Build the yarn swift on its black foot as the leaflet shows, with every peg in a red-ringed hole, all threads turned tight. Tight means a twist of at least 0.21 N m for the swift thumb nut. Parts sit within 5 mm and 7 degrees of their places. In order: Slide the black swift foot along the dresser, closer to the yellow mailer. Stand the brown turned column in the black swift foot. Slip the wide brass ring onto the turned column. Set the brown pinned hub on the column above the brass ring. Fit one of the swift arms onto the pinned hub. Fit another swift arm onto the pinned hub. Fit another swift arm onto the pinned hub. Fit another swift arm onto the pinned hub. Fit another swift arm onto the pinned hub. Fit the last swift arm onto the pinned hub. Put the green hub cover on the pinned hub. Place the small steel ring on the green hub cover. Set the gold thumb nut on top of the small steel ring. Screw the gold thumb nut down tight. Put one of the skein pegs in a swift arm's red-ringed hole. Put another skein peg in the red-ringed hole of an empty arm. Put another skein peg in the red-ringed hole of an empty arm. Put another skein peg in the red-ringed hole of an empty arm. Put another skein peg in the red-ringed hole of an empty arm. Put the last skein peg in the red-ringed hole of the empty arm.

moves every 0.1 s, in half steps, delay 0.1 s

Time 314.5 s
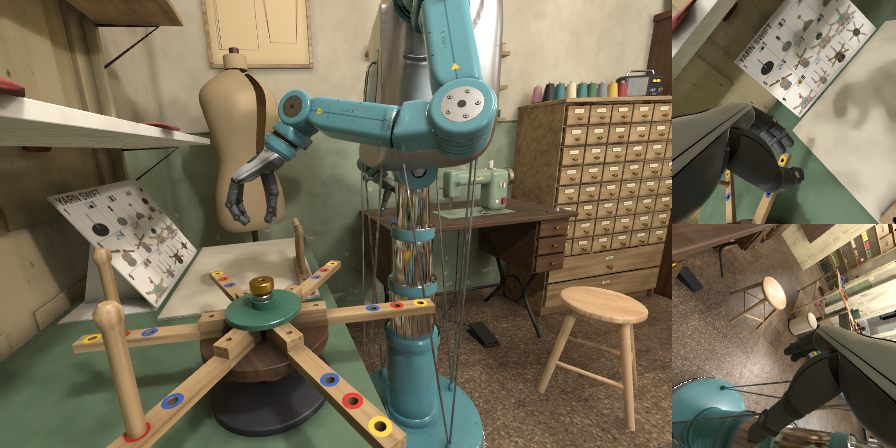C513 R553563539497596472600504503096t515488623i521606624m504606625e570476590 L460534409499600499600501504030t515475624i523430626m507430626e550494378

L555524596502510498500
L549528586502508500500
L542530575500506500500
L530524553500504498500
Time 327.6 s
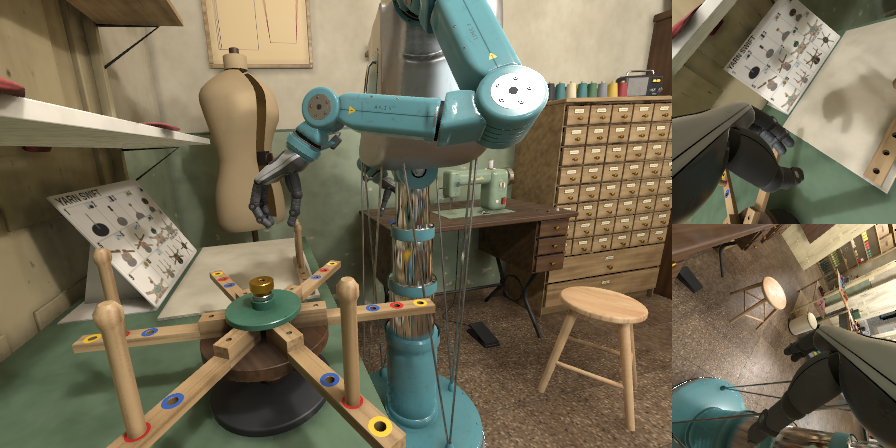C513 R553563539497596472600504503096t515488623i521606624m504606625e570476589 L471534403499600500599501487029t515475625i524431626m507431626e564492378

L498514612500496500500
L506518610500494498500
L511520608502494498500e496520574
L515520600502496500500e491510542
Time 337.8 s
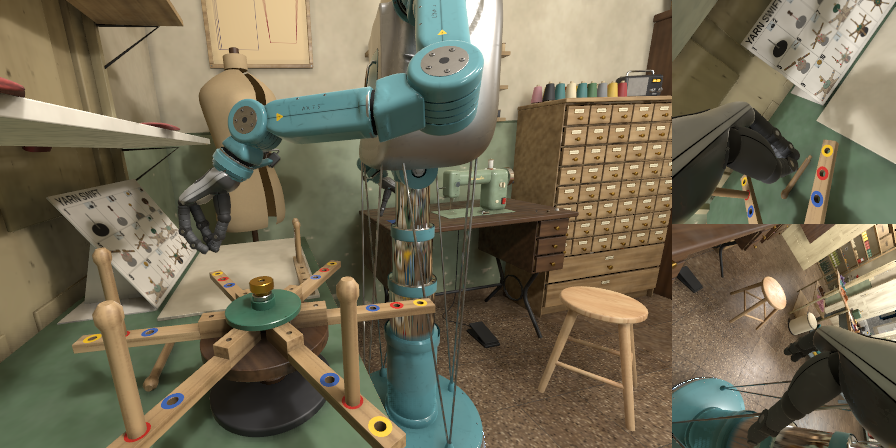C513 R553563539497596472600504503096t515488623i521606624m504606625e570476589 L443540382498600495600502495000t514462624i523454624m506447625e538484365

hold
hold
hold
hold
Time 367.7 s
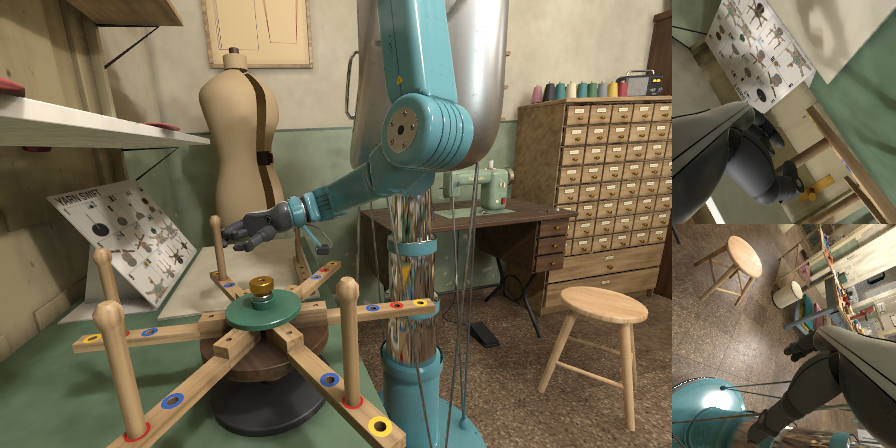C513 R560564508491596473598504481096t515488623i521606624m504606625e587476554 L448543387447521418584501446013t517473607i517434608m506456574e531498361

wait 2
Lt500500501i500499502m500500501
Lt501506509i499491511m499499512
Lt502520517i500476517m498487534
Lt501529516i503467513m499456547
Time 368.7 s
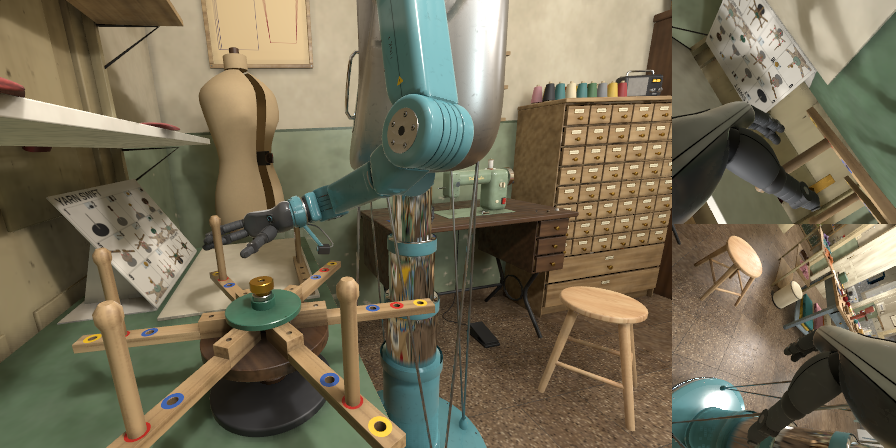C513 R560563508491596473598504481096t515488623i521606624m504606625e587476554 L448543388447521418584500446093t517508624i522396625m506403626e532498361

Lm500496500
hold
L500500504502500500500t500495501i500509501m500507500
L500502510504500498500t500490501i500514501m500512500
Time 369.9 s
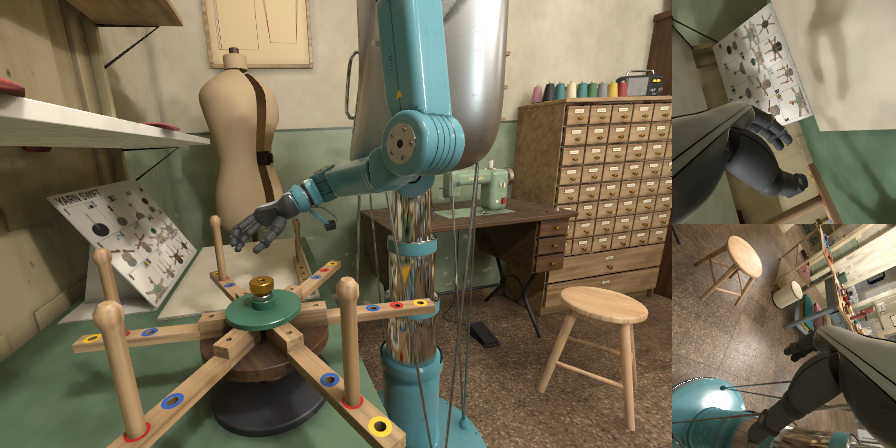C513 R560564508491596473598504481096t515488623i521606624m504606625e587476554 L452549410456556430585501447042t515483624i523427626m506425625e533502371

L508476560531500481500t500497500m500504500
L505470544526500485500t500497500e492502512
L503474530518500489500i500502499m500503499e482500501
L503482516512500492500t500494499i500504499m500504499e480500495
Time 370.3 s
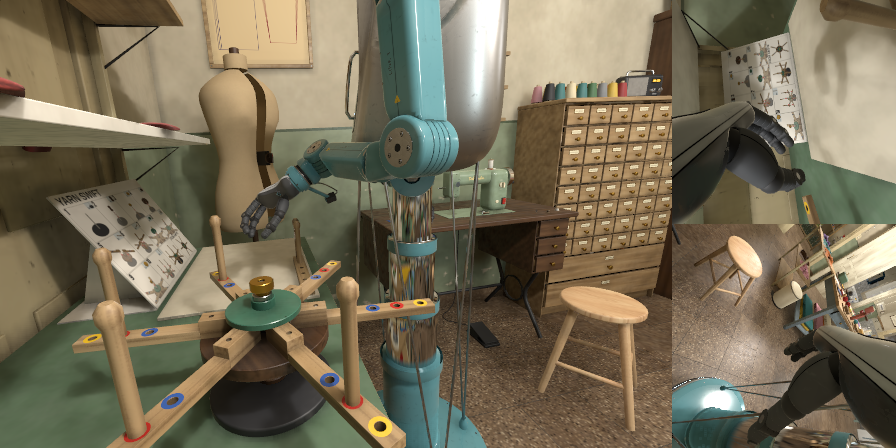C513 R560563508491596473598504481096t515488623i521606624m504606625e587476554 L454544422464575444585501448032t515477625i523430626m506430625e532503376

L500490508t500499500i501500500m500501500e486500494
L500494504m500499500
hold
Li500499500m500499500
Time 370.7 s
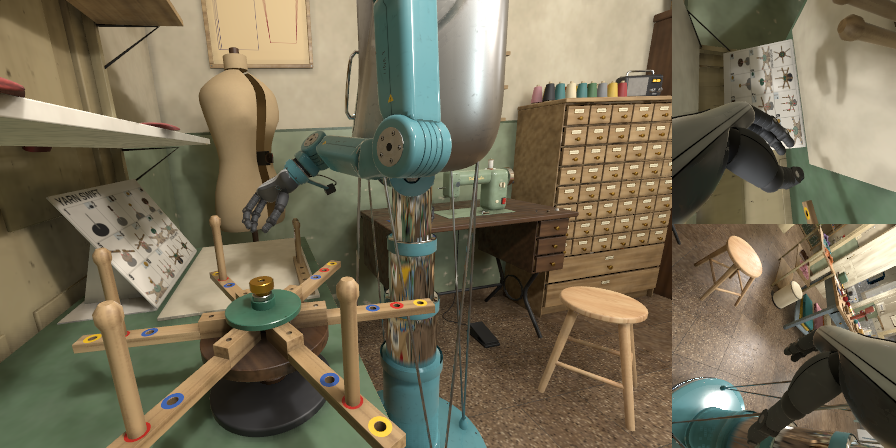C513 R560563508491596473598504481096t515488623i521606624m504606625e587476554 L454542424466578447585501448029t515475624i524431625m506432625e530503375

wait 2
B498497505
B494490519
B488480536
B483471550
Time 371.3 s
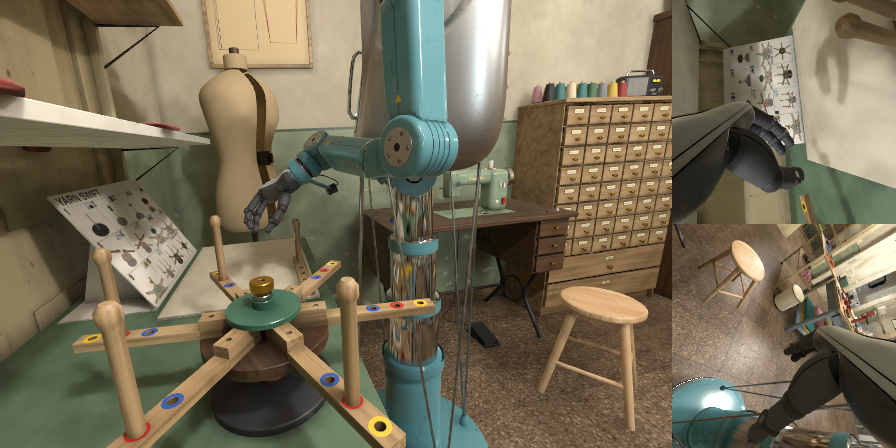C513 R560563511492596473599504485096t515488623i521606624m504606625e586476556 L457542422469578445587501451030t515476624i524431625m506431625e533503377

B481467556
B483470553
B487477542
B492486524
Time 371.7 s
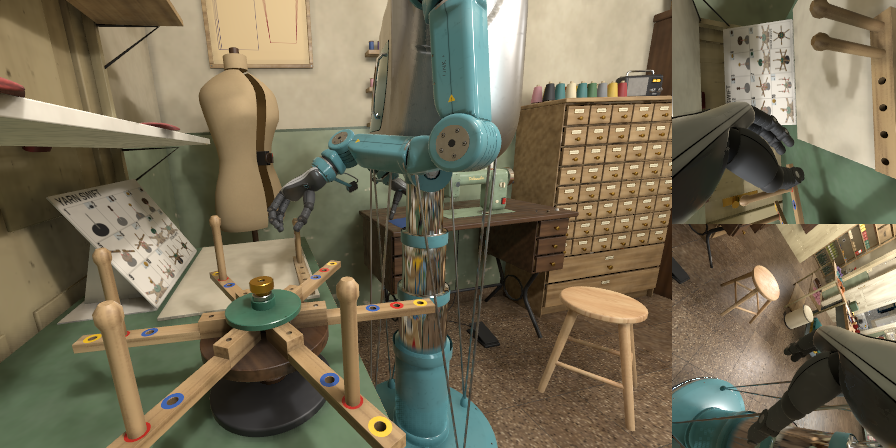C513 R560564525497596472600504501096t515488623i521606624m504606625e578476573 L473542421478577441594501466030t515476624i524431625m506431625e554503387

hold
hold
hold
hold
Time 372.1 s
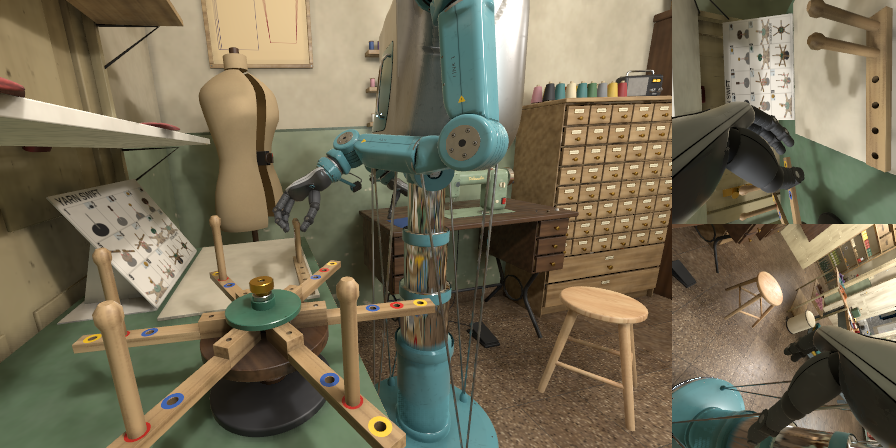C513 R559563526497596472600504504096t515488623i521606624m504606625e575476577 L475542420479577440595501468030t515476624i524431625m506431625e559503390

hold
hold
hold
hold
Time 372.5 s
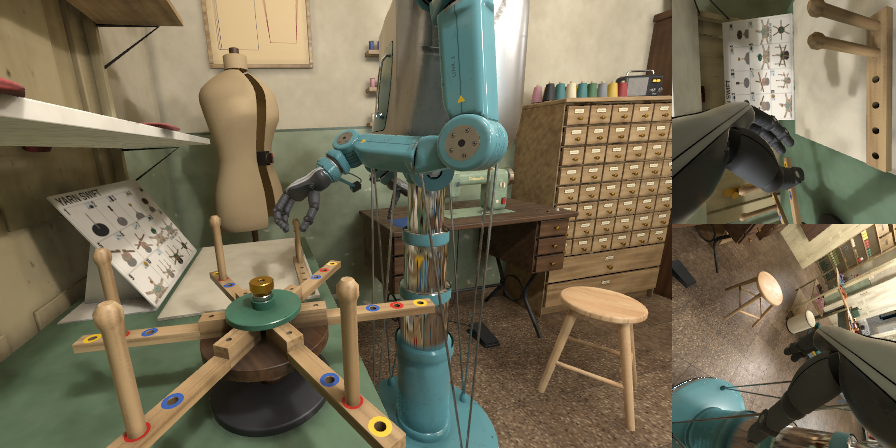C513 R559564526497596472600504504096t515488623i521606624m504606625e575476577 L475542420479577440595501468030t515476624i524431625m506431625e559503390

L498502500504500500500
L496506502508500498500
L492512502514500496500
L488518504520500493500
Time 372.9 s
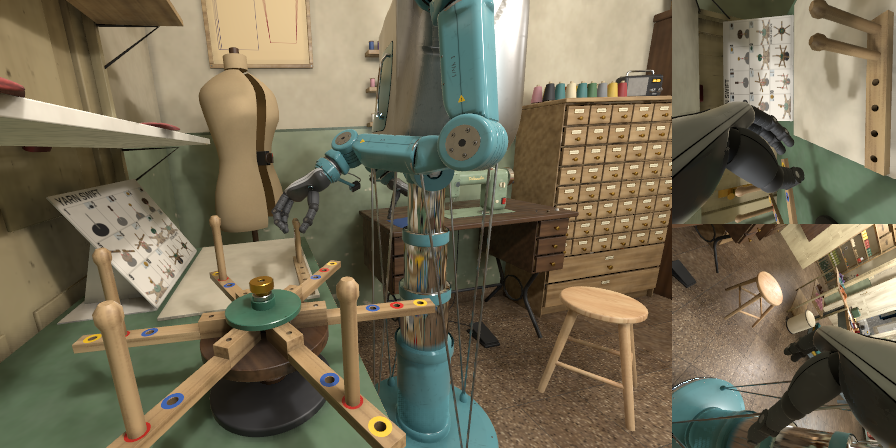C513 R559564526497596472600504504096t515488623i521606624m504606625e575476577 L474543421480580443595501468030t515476624i524431625m506431625e559503390

L486520510528500489500
L485520517536500487500
L483512529542500487500
L485500542544498487500
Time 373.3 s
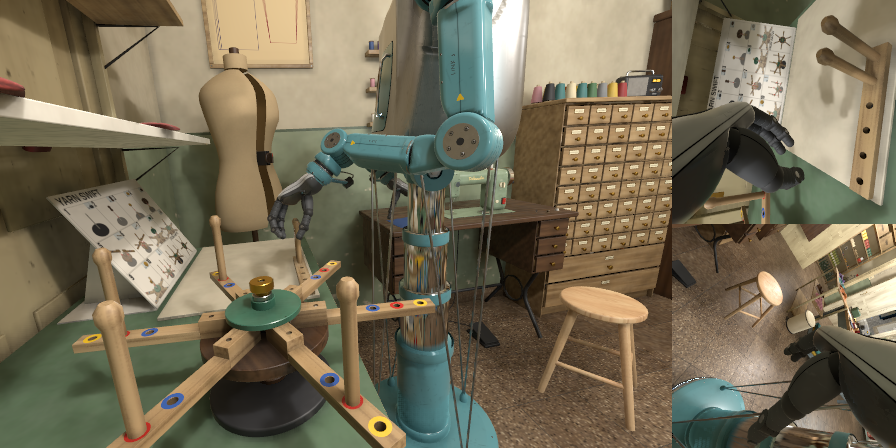C513 R559563526497596472600504504096t515488623i521606624m504606625e576476577 L472548424487592462595500469030t515476624i524431625m506431625e557502389

L490478560540498487500
L498460572534500489500e470502513
L505458582528500491500e454498501
L507470584522500493500e452498506
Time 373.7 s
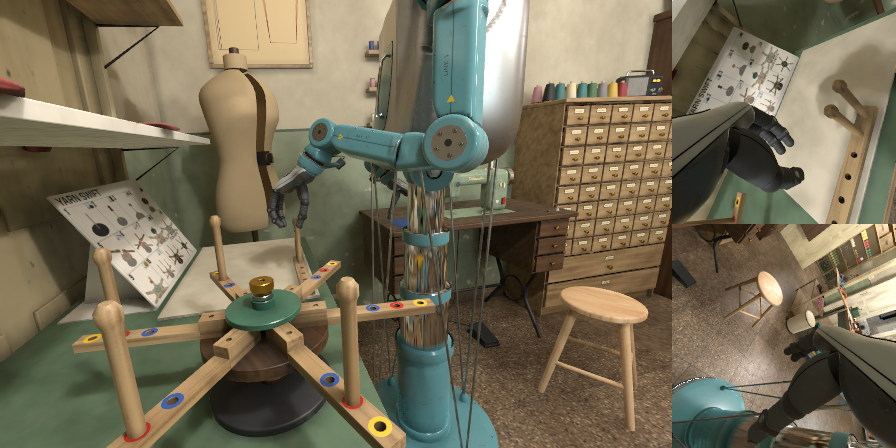C513 R559564526497596472600504504096t515488623i521606624m504606625e576476577 L470543439496599488595500469030t515476624i524431625m506431625e552503391

L504490578516500493500e456498511
L504504568512500496500e460498509
L503510546508500498500e472496503
L503508526e484498501
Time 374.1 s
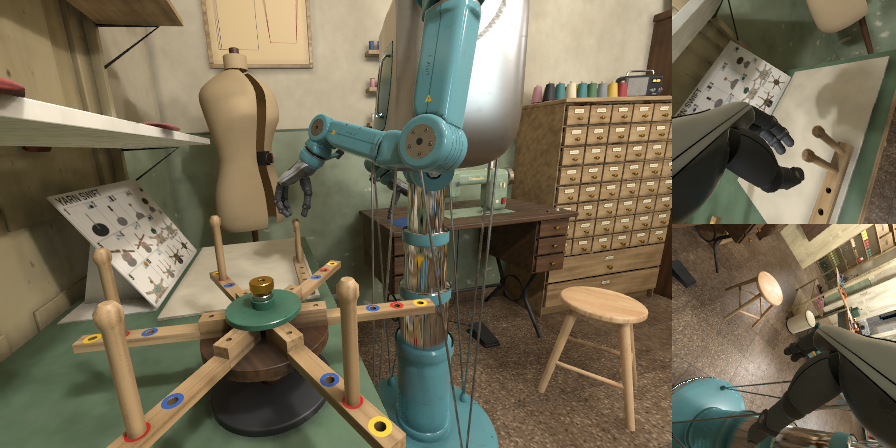C513 R559564526497596472600504504096t515488623i521606624m504606625e575476577 L472541455500600499595500470030t515476624i524431625m506431625e543502392

L502506512e492498500
hold
hold
hold
L498512500
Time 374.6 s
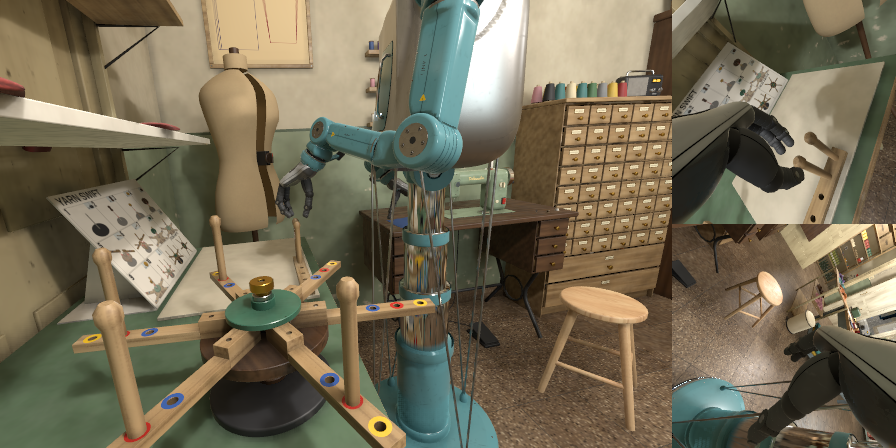C513 R559563526497596472600504504096t515488623i521606624m504606625e575476577 L472542457500600500595500470030t515476624i524431625m506431625e541502393

L496528500
L496552498
L496572498t500497500i500503500m500502500
L498580500t500495500i500505500m500504500
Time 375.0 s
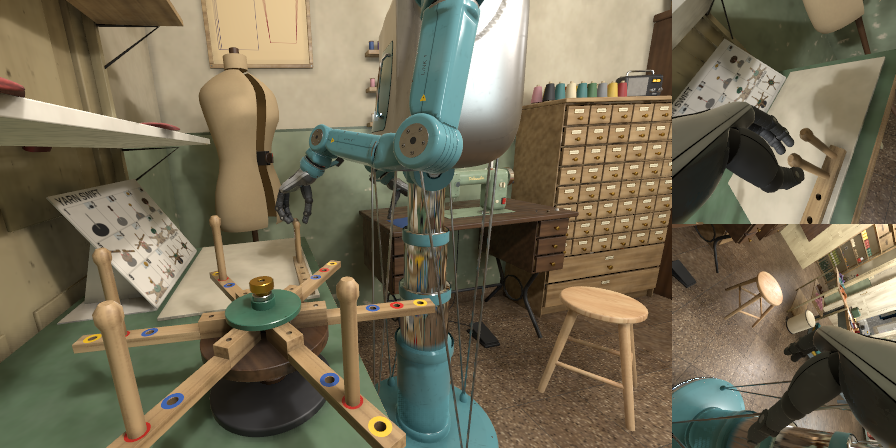C513 R559564526497596472600504504096t515488623i521606624m504606625e575476577 L471550457500600500595500470030t515476624i524431625m506431625e541502393

L500574500t500495500m500504500
L502556500t500495500i500505500m500504500
L502536500t500499500i500501500m500499500
L500516500t500496499i499502500m500502500
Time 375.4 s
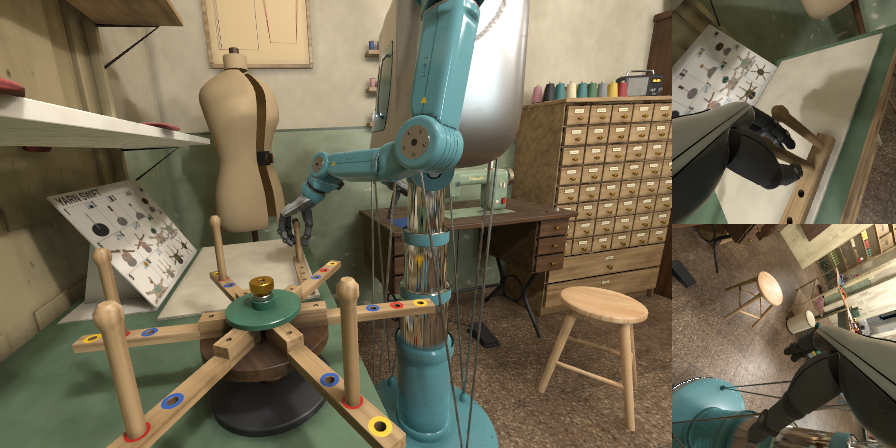C513 R559563526497596472600504504096t515488623i521606624m504606625e575476577 L471563457500600500595500470020t516470624i524436625m506435625e542503395

Lt500499500i500501500
Lt500498500m500501500
Lt500494498i500503499m500502499
Lt499497500i500505500m500504500
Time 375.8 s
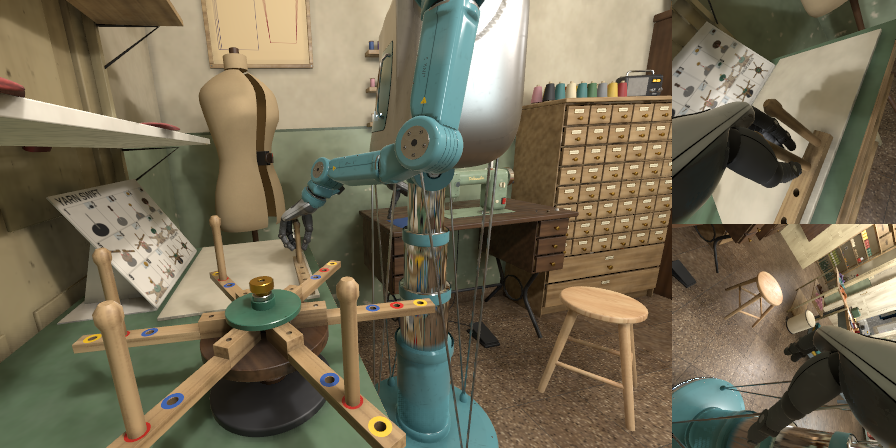C513 R559563526497596472600504504096t515488623i521606624m504606625e575476577 L471565457500600500595500470016t516468624i524438625m506437625e542503396

Lt499497500
Li500504500m500503501
Li500505500m500504500
Lt500502500i500505500m500502500
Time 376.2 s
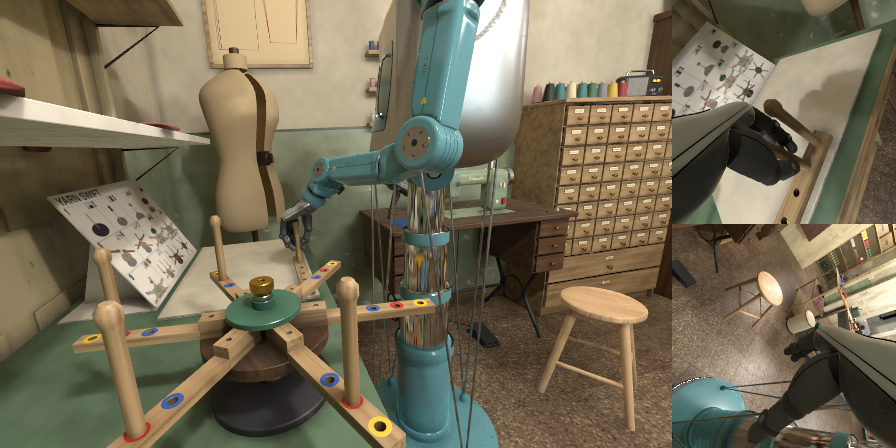C513 R559563526497596472600504504096t515488623i521606624m504606625e575476577 L471565457500600500595500470008t515465624i524443626m506441625e542503396

Lt501497499i499501499m500501499
Lt501491497i499501498m500502498
Lt502486496i499502498m500503498
Lt501490497
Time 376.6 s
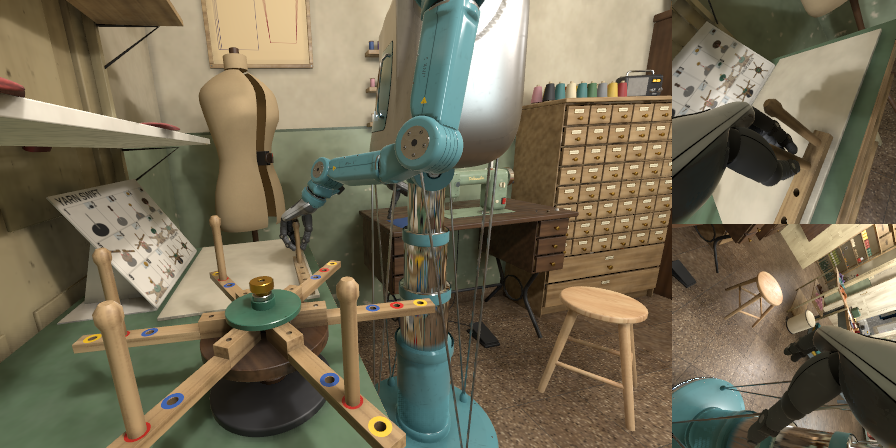C513 R559563526497596472600504504096t515488623i521606624m504606625e575476577 L471565457500600500595500470007t515464624i524443625m507441625e542503396

Lt501492498i499504499
hold
Li499505499
Lm499505498
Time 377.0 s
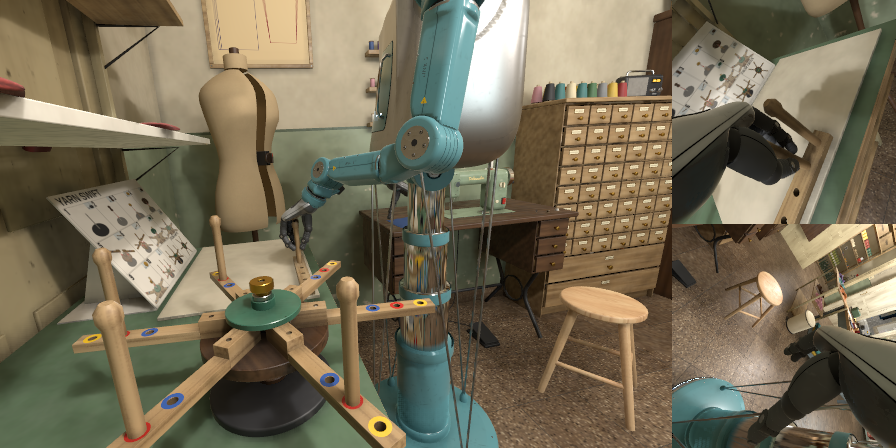C513 R559563526497596472600504504096t515488623i521606624m504606625e575476577 L471565457500600500595500470006t515463624i524443625m507441625e542503396

L500494500i499505498
L500486500t500490497i499505498
L500474500i499505498m500505498
L500462500
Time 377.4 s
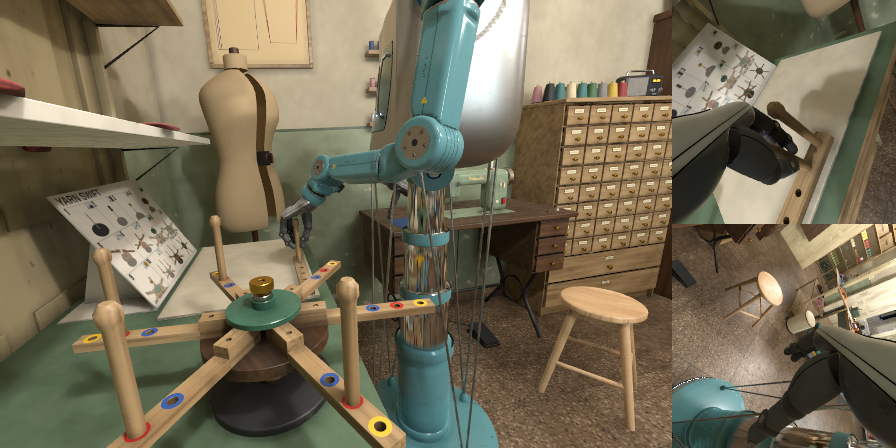C513 R559563526497596472600504504096t515488623i521606624m504606625e575476577 L471562457500600500595500470005t515463624i524444625m506441625e542503395

L500442496
L502422492500502500500e491496476
L503406482
L505398470500504498500
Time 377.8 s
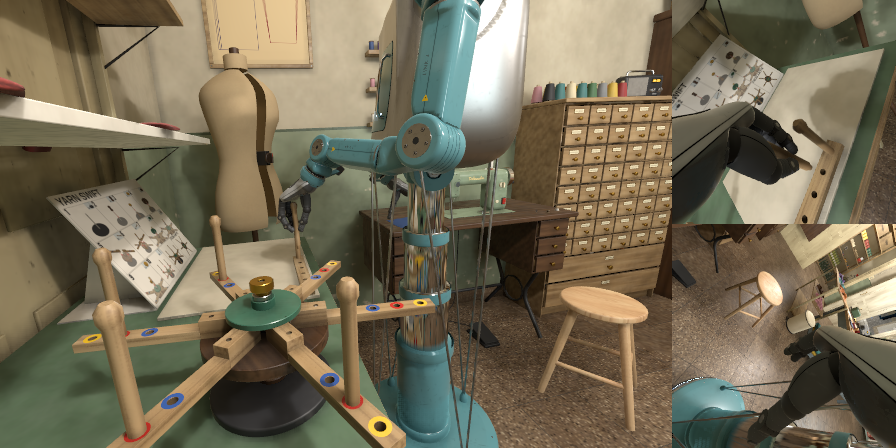C513 R559564526497596472600504504096t515488623i521606624m504606625e575476577 L471549456500600500595500469005t515463624i524444625m506441625e542502392

L507400456500506498500
L510410440500506500500
L514424424500508500500
L517438409500510498500
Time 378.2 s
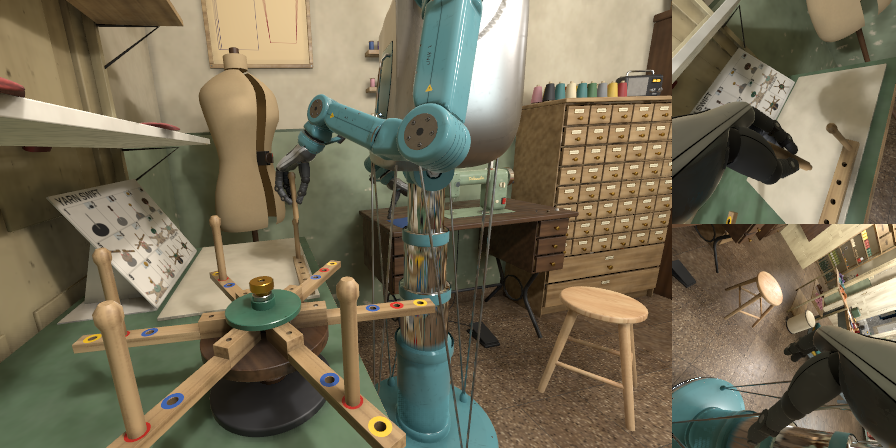C513 R559564526497596472600504504096t515488623i521606624m504606625e575476577 L473529445500600501594501465005t515463624i524444625m506441625e541500383

L521450401498510498500
L523462397498510500500
L527472395500512500500
L531480393500514500500
